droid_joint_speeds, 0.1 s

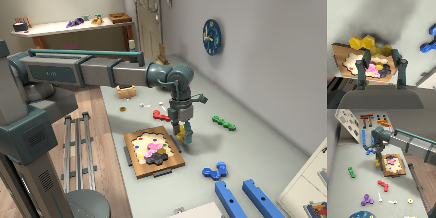R joints 81 92 104 104 0 -92 125, 161 -659 976, 1 0 -100, -43 -91 0, 56. Torso joints 687. Base. Camera -442 -978 1497, 72 47 -51, 52 -85 -5

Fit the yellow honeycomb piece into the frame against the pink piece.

[0.30, 0.00, -0.080, -0.080, 0.00, 0.00, 0.09, 0.52, 0.000, 0.000, 0.000, 0.00]
